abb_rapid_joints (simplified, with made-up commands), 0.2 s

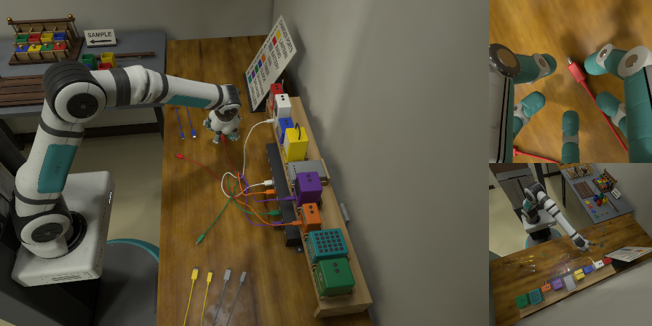R joints -28 28 95 31 52 93, 542 367 64, -6 42 -91, 11 -90 -43, 53, tips 0 -34 147, 32 -11 147, 20 28 147, -20 28 147, -32 -11 147. Torso joints 470. Base. Camera 509 -465 906, 8 62 -78, 99 -12 1
MoveAbsJ [-27.7,27.8,95.5,30.6,51.7,92.6], v10, fine, tool0;
g_MoveTo 52.6;
Set_thumb [0.0,-33.8,146.6];
Set_index [32.4,-10.6,146.9];
Set_middle [20.3,27.7,146.6];
Set_ring [-20.3,28.1,146.6];
Set_little [-32.5,-10.6,146.7];
Set_torso [470.5];
Set_base [0.0,0.0,0.0];

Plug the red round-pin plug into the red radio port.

MoveAbsJ [-29.9,28.8,91.8,22.2,55.1,99.7], v200, fine, tool0;
g_MoveTo 52.4;
Set_thumb [0.0,-33.3,146.6];
Set_index [32.7,-11.0,146.9];
Set_middle [20.3,28.0,146.6];
Set_ring [-20.2,27.8,146.5];
Set_little [-32.3,-10.7,146.7];
Set_base [0.0,0.1,0.0];
